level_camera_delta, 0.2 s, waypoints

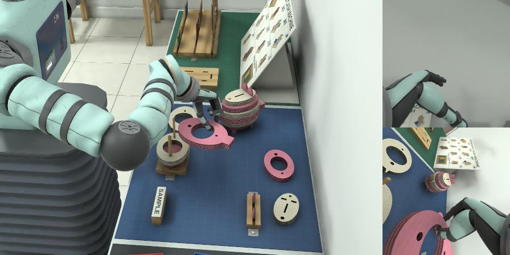R 44 731 963, 29 91 -28, 70 -1 71, 7, tips 13 24 105, 13 51 106, 5 37 59. L 55 360 1289, 22 44 -87, -97 17 -16, 81, tips 13 10 103, 18 -89 104, 3 -89 105. Base. Camera 877, -1 61 79, 100 2 0

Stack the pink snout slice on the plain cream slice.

R489494502500482500493t500504499i500496499m500500500 L500500500500500500500 B500500500
